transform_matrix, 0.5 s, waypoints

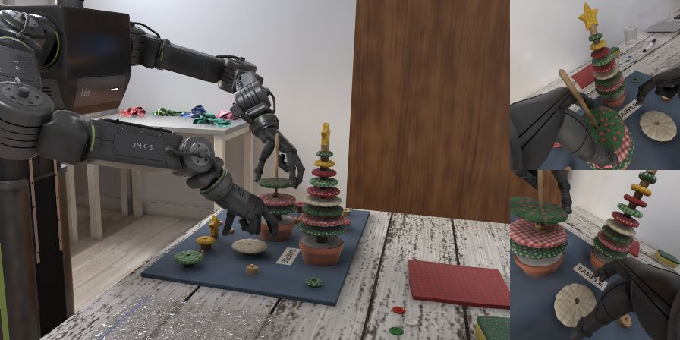R 534 -137 61, -5 33 -94, 98 18 1, 81, tips 12 -8 104, 19 86 105, 5 86 105, -8 34 56, -18 33 51. L 549 -5 138, -7 -34 -94, -98 18 1, 73, tips 13 1 105, 20 -84 105, 6 -85 106, -9 -35 47, -18 -34 43. Base. Camera 843 -1085 409, -29 93 -22, 95 30 1
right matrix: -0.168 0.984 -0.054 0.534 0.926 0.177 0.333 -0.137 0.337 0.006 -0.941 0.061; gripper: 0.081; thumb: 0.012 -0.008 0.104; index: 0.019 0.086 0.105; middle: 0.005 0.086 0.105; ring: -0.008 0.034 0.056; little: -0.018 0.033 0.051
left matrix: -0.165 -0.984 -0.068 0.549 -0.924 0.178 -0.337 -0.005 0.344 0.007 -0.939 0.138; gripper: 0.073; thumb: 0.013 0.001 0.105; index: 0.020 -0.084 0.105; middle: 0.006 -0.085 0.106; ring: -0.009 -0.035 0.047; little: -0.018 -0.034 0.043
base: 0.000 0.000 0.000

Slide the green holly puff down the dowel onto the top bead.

right matrix: -0.169 0.984 -0.054 0.534 0.926 0.177 0.334 -0.137 0.338 0.006 -0.941 0.061; thumb: 0.012 -0.009 0.104; middle: 0.005 0.087 0.105; ring: -0.008 0.034 0.055; little: -0.018 0.033 0.050
left matrix: -0.165 -0.984 -0.064 0.549 -0.924 0.177 -0.338 -0.005 0.344 0.003 -0.939 0.120; gripper: 0.059; index: 0.020 -0.083 0.105
